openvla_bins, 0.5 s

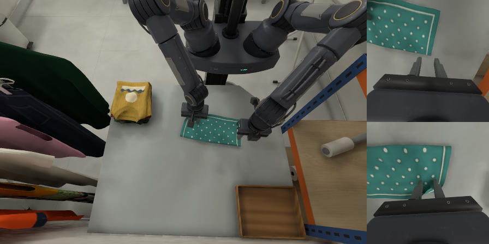R 49 -6 882, 1 43 90, -99 -11 7, 27. L 250 62 771, -6 43 90, 99 10 2, 33. Base. Camera 817, -2 -42 -91

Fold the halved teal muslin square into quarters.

127 111 136 128 128 128 62 128 131 128 130 132 133 76 128 128 128
